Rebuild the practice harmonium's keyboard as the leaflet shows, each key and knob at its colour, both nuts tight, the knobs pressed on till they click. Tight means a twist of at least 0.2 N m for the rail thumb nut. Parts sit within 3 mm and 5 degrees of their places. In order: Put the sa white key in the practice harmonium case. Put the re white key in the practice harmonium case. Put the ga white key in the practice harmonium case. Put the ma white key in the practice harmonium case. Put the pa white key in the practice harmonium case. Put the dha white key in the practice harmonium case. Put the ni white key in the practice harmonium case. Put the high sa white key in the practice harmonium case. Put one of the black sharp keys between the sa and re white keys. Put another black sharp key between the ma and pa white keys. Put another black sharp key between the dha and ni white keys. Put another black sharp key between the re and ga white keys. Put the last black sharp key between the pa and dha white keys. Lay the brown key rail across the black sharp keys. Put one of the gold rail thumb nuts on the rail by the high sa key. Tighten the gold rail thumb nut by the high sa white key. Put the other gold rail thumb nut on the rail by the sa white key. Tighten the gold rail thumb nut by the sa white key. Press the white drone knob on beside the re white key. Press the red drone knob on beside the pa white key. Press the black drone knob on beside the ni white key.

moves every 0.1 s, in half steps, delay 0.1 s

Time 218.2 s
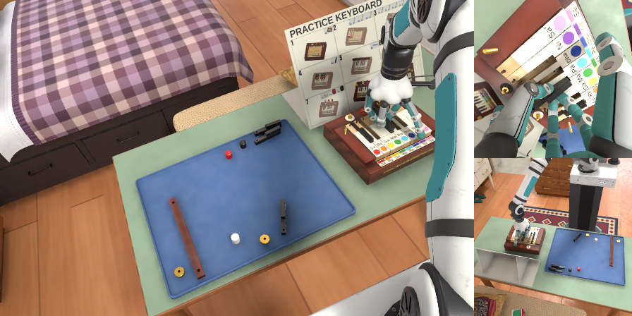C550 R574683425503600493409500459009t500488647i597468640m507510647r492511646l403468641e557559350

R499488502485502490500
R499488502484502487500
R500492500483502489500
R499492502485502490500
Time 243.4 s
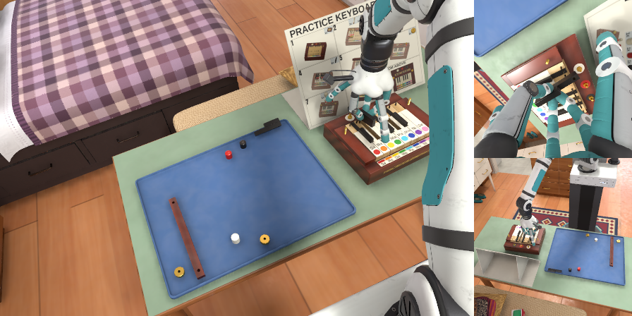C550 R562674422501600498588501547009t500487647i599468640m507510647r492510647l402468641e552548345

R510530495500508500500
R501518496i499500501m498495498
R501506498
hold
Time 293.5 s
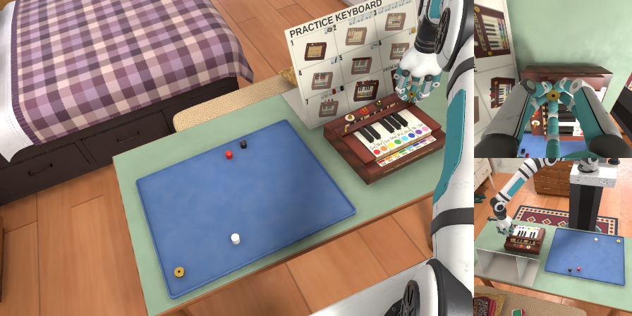C550 R596679442500600500452500413020t500483647i517495647m511515647r489515647l483495646e568574354

R499510497
R499512497
R499514497
R499508497
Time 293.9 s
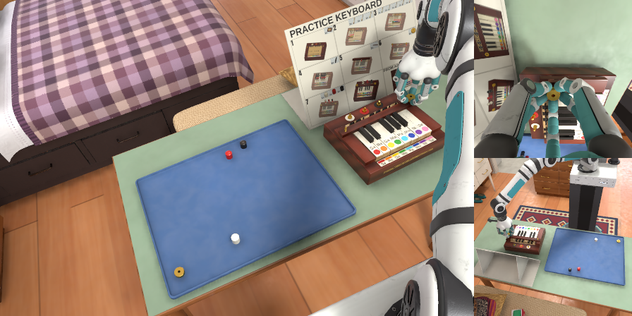C550 R596681442500600501452501413020t500483647i517495647m511515647r489515647l483495646e568576354

hold
hold
R499504497498518499500
R497504497500542500500
R498504495500570500500
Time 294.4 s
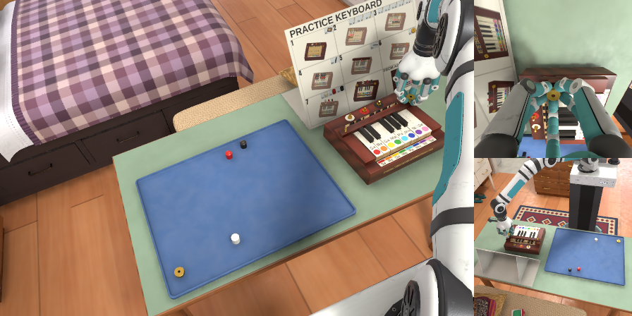C550 R596681442500600500443500418020t500483647i517494647m511515647r490515647l483495646e568576354

R500504496499594502500
R499504497499604502500i487506493m490489492l512504493
R497504497500606500500
R497506497500606500500
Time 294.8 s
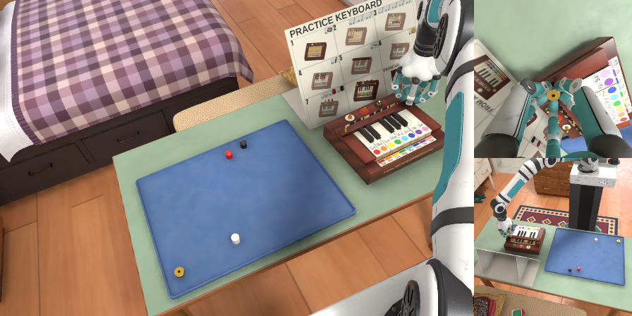C550 R596681442500600500404500474020t500483647i517494647m511514647r490515647l483495646e568576354

R497504497500606500500
R497504497500606500500
R499506497499606502500
R499504497499606502500
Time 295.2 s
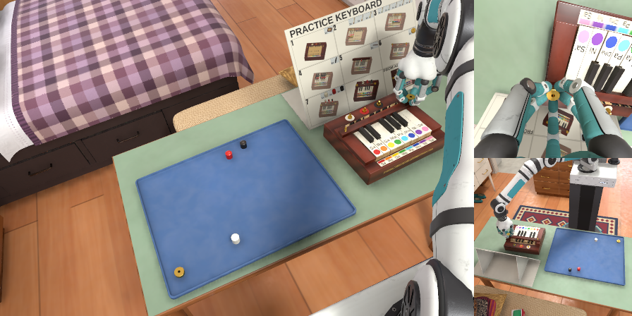C550 R596681442500600500414500551020t500483647i517494647m511515647r489515647l483495646e568576354

R498504499500606500500
R498506499500604500500
R498504499500604500500
R498504499500606500500
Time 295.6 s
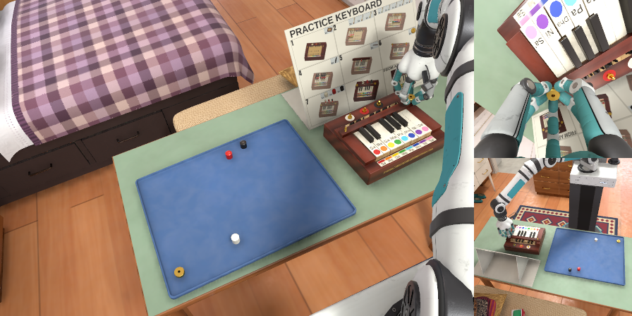C550 R596681442500600500476500597020t500483647i517495647m511515647r489515647l483495646e568576354

R498506499500606500500
R499504497500606500500
R499504497502606501500
R501506498502606501500
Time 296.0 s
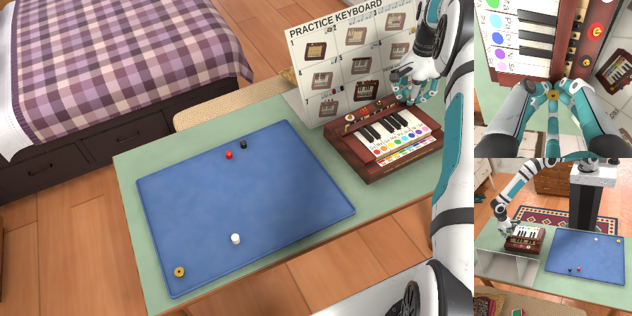C550 R596681442500600500554500584020t500483647i516495647m511515647r489515647l483495646e568576354

R501504498500606500500
R501504498500606500500
R501506498500606500500
R501504498500604500500t501510495i487506492m490489492r508486491l513504492
